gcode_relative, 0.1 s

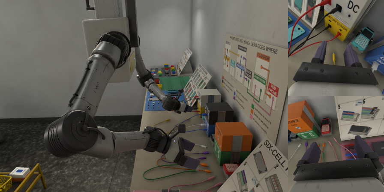R 334 -360 178, 90 0 -44, 0 -100 0, 94. L 401 245 89, 74 52 -44, 57 -82 0, 50. Base. Camera 219 -995 681, -8 93 -37, 100 6 -6

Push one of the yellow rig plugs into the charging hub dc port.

T2 G91 G1 X-3.9 Y-2.9 Z-5.0 A0.0 B-0.1 C1.4 S49.6
